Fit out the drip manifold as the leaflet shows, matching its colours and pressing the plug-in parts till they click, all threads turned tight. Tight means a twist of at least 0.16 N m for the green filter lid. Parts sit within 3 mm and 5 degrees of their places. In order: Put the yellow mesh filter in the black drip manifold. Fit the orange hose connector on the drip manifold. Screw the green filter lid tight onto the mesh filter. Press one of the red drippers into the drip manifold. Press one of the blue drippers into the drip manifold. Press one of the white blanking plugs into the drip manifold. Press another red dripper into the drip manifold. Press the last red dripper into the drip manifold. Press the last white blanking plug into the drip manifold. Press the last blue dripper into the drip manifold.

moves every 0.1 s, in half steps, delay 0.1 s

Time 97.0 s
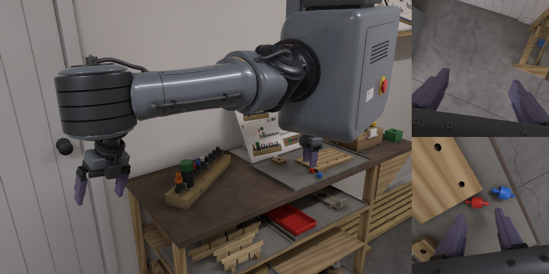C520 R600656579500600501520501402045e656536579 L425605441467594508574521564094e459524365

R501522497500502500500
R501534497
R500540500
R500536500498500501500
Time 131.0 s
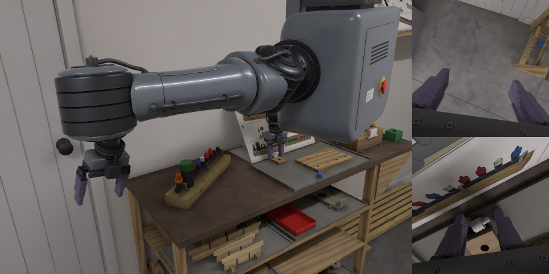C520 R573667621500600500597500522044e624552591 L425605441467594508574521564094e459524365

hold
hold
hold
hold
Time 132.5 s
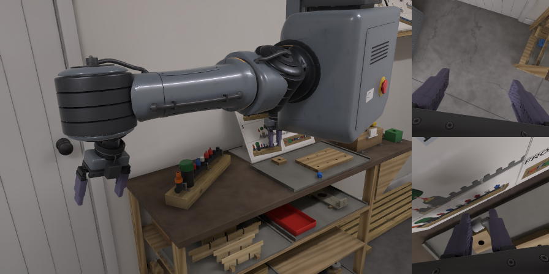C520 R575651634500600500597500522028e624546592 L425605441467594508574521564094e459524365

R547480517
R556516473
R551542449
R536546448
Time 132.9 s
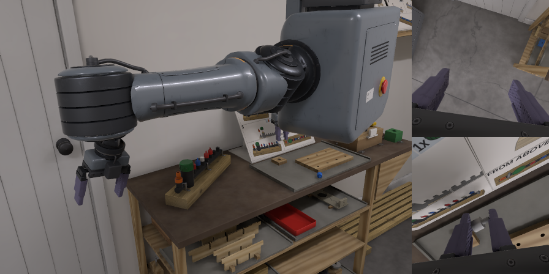C520 R586652631500600500597500522028e633544590 L425605441467594508574521564094e459524365

R522542462
R512534476
R505528490
R500526496
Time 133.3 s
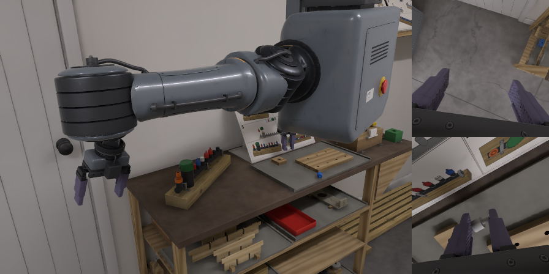C520 R589660625500600500597500522028e636546589 L425605441467594508574521564094e459524365

R499526498
R500526500
R500522500
R500518500
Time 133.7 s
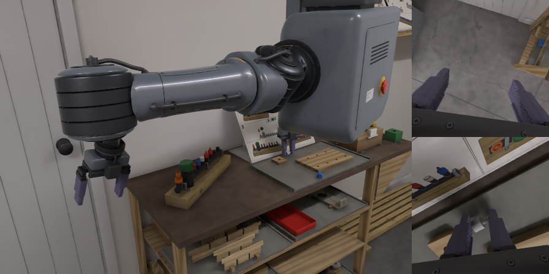C520 R589665625500600500597500522028e634549589 L425605441467594508574521564094e459524365

R500510500
hold
hold
R500500500500500500516
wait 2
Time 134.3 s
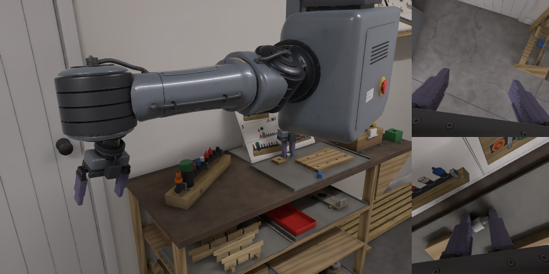C520 R589666625500600500597500522028e633549589 L425605441467594508574521564094e459524365

hold
hold
hold
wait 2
R500488500
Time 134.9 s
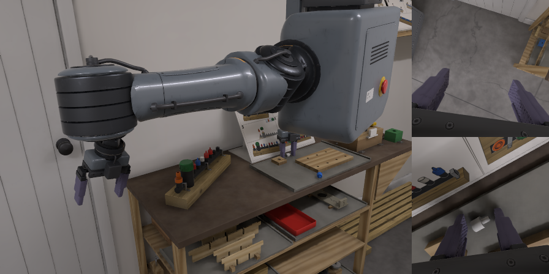C520 R589666625500600500597500522044e633549589 L425605441467594508574521564094e459524365

R500476500500498500488
R501472502502486499500
R503476501501472497500e503482503
R500480500502446495500
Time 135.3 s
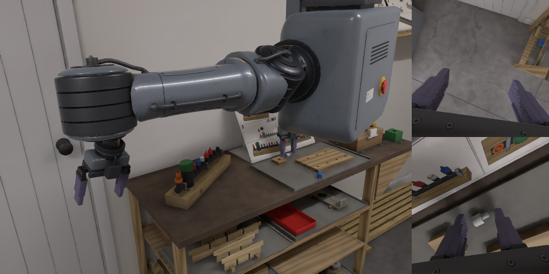C520 R589662625500600500596500530042e635546589 L425605441467594508574521564094e459524365

R498482501504422492500
R499484496502408489500
R497482497501402487500
R496482495499400485500
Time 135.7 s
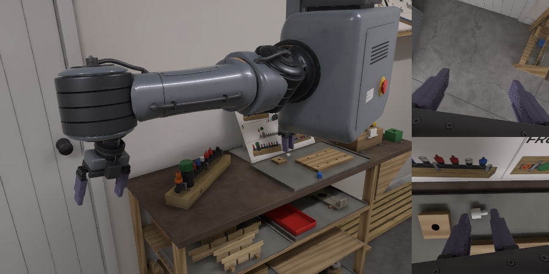C520 R589658625506600504562493578032e634544590 L425605441467594508574521564094e459524365

R496482495497398486500
R494484496494398485500
R494486496494402483500e485490506
R493490492494410483500e481490507
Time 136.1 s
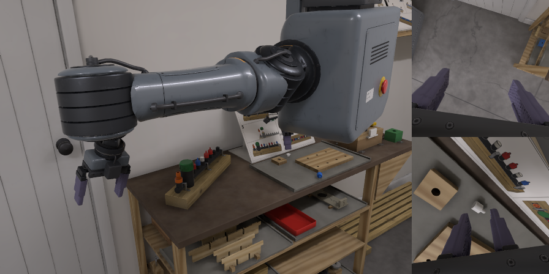C520 R588654624512599508489493599032e632542591 L425605441467594508574521564094e459524365

R493498494494422485500e481494507
R496510495496450489500
R499516498498476494500
R502512499
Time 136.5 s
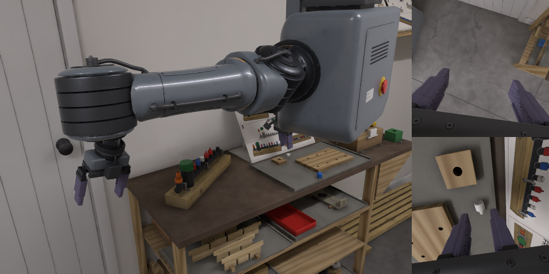C520 R586654623517598512444500583032e629542592 L425605441467594508574521564094e459524365

hold
R498500501500500500500
hold
R500502500
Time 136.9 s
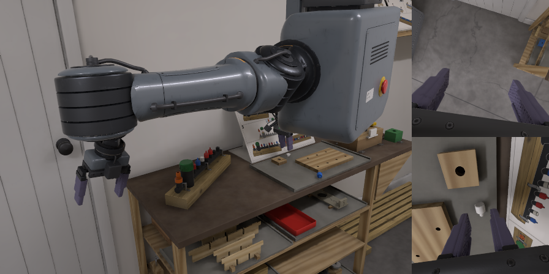C520 R587655623517598512442500581032e628542592 L425605441467594508574521564094e459524365

R500510500
R499522498
R499534498500502500500
R499540498
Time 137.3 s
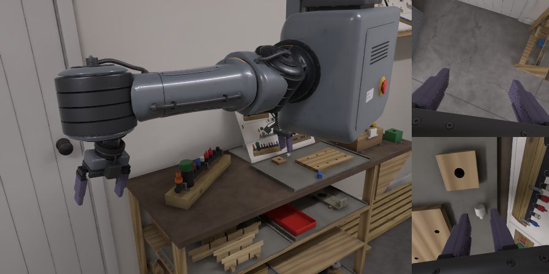C520 R587659622517598512442500582032e626544592 L425605441467594508574521564094e459524365

R500536500
R498526501
R500514500
hold
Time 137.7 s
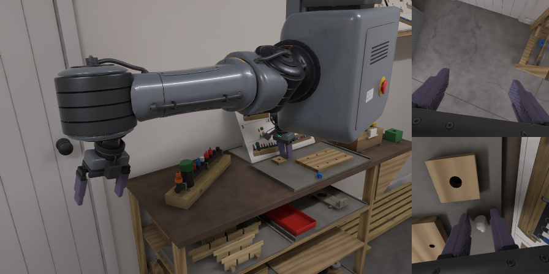C520 R586666622517598512443500582032e624547592 L425605441467594508574521564094e459524365

hold
R500500500500500500476
hold
hold
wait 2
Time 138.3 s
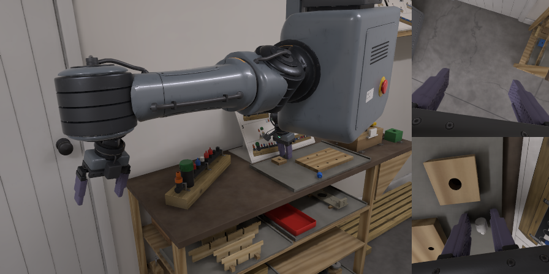C520 R586666622517598512443500582024e624547592 L425605441467594508574521564094e459524365

hold
hold
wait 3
R500490500
R500476500
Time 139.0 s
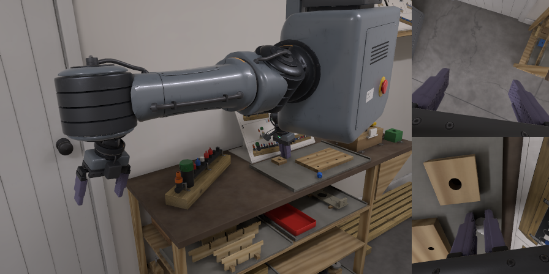C520 R586666622517598512443500582016e624547592 L425605441467594508574521564094e459524365

R496462501501502502500
R487452499503504507500
R462446495510512520500
R436444490515522535500
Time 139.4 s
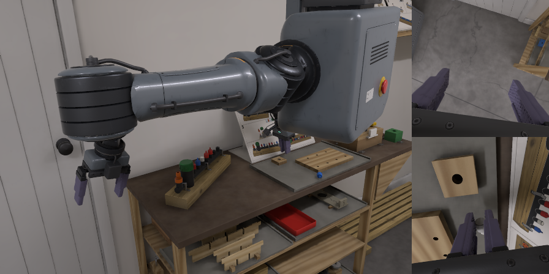C520 R582655622510598515447493584016e630542591 L425605441467594508574521564094e459524365

R414448487518530547500
R404452485516532554500
R397456483514532559500
R396458484512532562500
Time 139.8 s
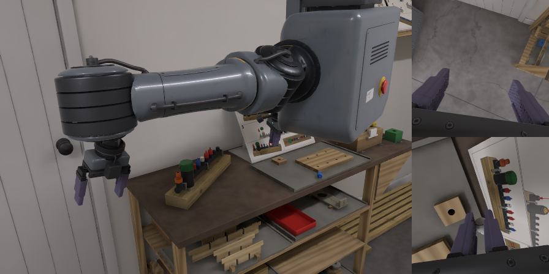C520 R565646619483595526471469591016e640540588 L425605441467594508574521564094e459524365

R395460482508530561500
R395464482502528563500
R394466480499524566500
R394468480497522567500e473524508
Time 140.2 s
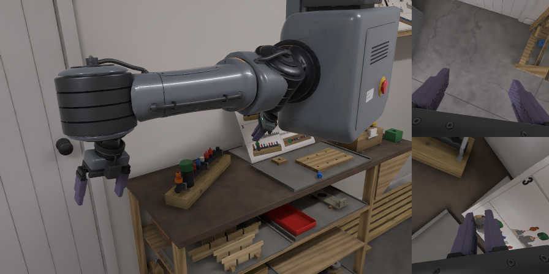C520 R542637615449577538509461592016e642542587 L425605441467594508574521564094e459524365

R394470480495520566500e459536511
R392472479493516567500
R395482477489512566500
R400488478488510564500
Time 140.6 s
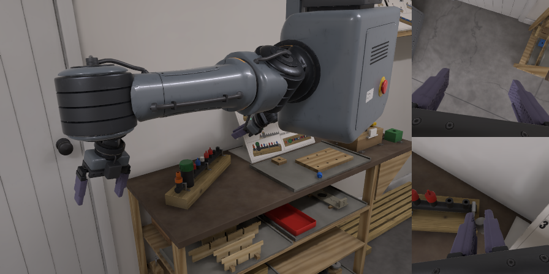C520 R519631611424548544538478590016e631553589 L425605441467594508574521564094e459524365

R413506479490506553500
R431524481493502539500
R462528489498500522500
R487528494
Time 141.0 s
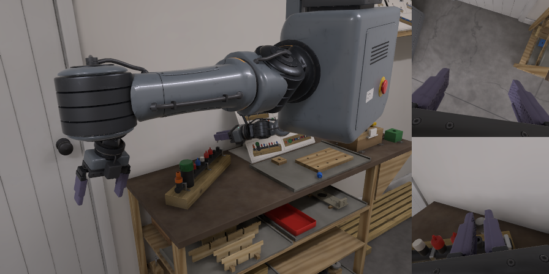C520 R501632607413522544545499589016e617568586 L425605441467594508574521564094e458524366

R499518498500500500500
hold
hold
hold
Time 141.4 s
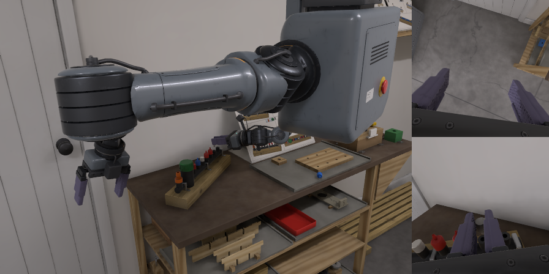C520 R501635607413521544545500589016e616570585 L425605441467594508574521564094e459524365

R499508498
R496518495
R496524495
R499524498501502502500
R502524499
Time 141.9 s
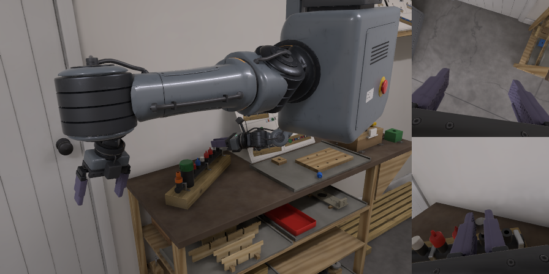C520 R500640606413520545546500589016e613573584 L425605441467594508574521564094e459524365

R500522500
R502524499e488508496
R506524498
R506528498
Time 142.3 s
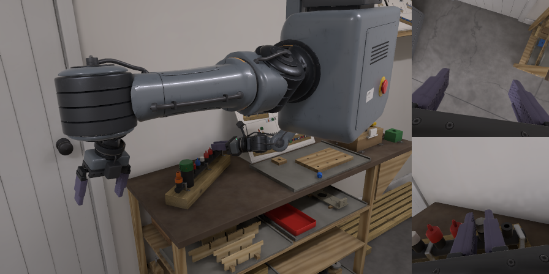C520 R500642606413518545546501589016e611575583 L425605441467594508574521564094e459524365

R507526497
R507526497
R507524497
R504514499
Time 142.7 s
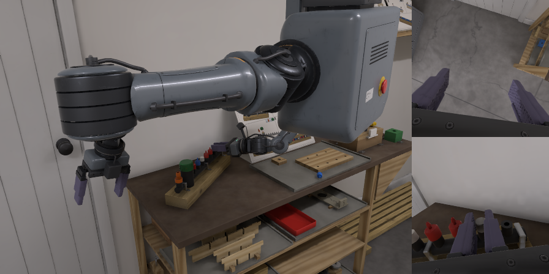C520 R500642606412517545546501589016e611576582 L425605441467594508574521564094e459524365

R502504499
R502502499
R502502499499500496500
hold
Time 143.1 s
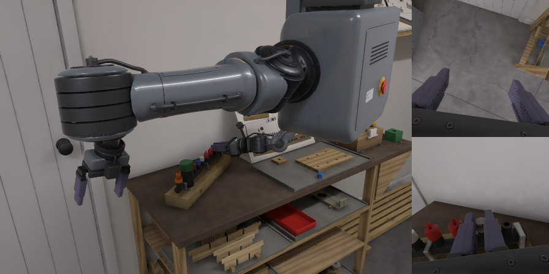C520 R500642606413520545546500589016e612575583 L425605441467594508574521564094e459525365

hold
R502502499499500498510
R502502499499500498509
hold
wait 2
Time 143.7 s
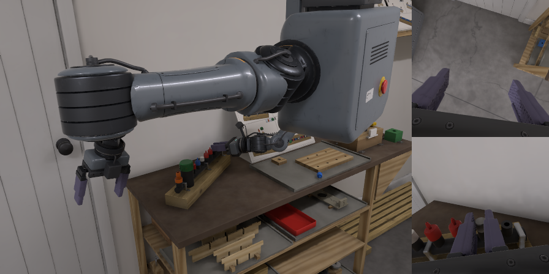C520 R500643606413520545546500589019e612574583 L425605441467594508574521564094e459524365

R500498500
hold
hold
hold
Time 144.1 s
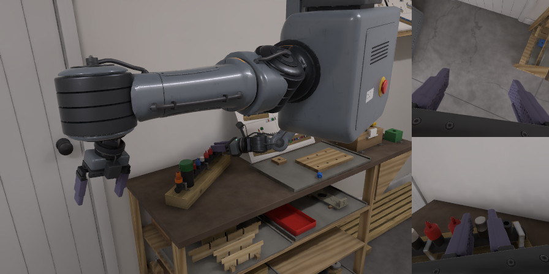C520 R500643606413521545546500589025e612574583 L425605441467594508574521564094e459524365

R507490497
R514482492500500500509
R521476492
R524472489
